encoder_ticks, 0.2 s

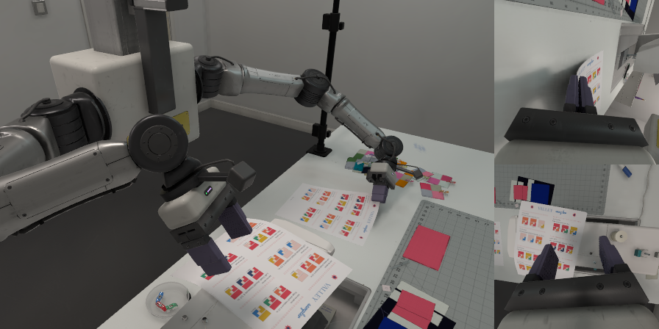R joints 94 62 -77 122 -104 79 46, 515 -267 1107, 53 13 -84, 24 -97 0, 69. L joints 72 59 -104 61 -25 61 -40, 561 429 808, 17 -76 -63, -26 -65 71, 2. Torso joints 376. Base. Camera 759 -565 1456, -50 71 -49, 82 58 0
3117,2755,1167,3432,865,2952,2575,69,2864,2714,869,2739,1767,2742,1589,2,376,0,0,2048

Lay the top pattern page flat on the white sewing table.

3121,2757,1170,3433,874,2959,2574,94,2840,2705,877,2706,1775,2752,1561,0,376,0,0,2048
